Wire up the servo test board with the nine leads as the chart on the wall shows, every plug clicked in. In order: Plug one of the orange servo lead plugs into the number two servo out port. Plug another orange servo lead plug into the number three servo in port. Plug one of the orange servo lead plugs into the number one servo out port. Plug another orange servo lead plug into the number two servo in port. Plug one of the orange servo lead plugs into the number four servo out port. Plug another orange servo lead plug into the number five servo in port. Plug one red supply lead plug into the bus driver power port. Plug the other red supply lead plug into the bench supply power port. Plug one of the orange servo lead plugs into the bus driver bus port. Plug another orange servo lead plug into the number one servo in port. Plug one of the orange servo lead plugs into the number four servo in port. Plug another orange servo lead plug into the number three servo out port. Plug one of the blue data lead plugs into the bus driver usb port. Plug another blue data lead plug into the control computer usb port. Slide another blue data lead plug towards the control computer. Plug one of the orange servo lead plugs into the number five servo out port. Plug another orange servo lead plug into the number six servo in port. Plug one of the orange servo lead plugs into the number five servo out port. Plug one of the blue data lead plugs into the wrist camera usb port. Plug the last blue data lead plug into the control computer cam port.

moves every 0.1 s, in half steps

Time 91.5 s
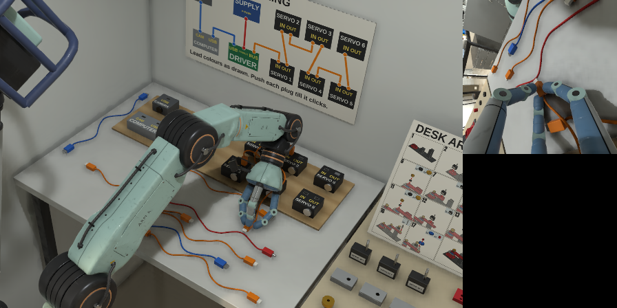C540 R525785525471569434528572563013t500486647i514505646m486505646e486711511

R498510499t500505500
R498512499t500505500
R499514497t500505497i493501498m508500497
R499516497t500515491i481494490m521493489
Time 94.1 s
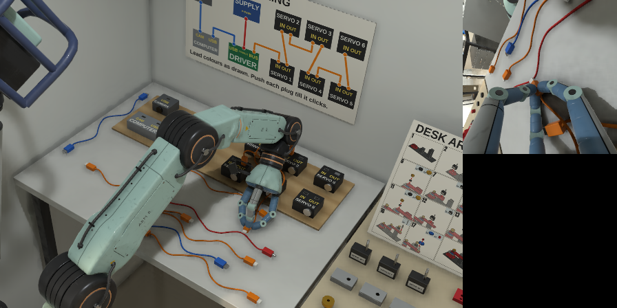C540 R525786524470569434528572563010t500485643i513497643m489497643e486711511

Rt500518490i467491475m533491475
Rt500517491
Ri466491474m533492474
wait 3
Rt500516492i465492474m534492474
hold
hold
Rt500491500i465492473
Rt500487499
Rt500488498i465493473m534493473
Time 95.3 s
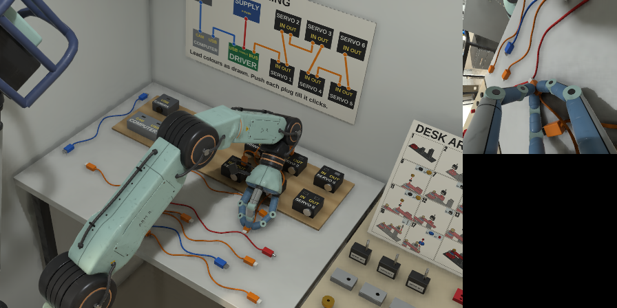C540 R525787525470569434528573563015t500480642i513494643m489494642e486712511

Rt500490499i465497475m534496475
Rt500501500
Rt500506502m534497476
hold
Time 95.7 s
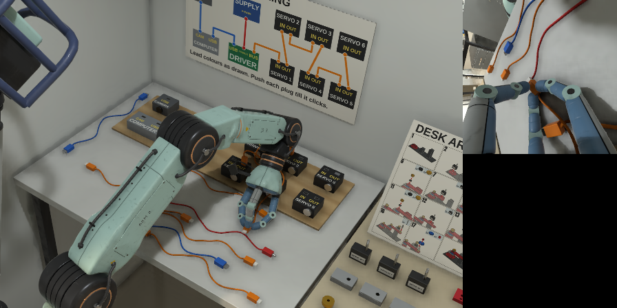C540 R525787525471569434528572563019t500475642i513494642m489493642e486712511

hold
hold
Rt500504499
Rt500507498
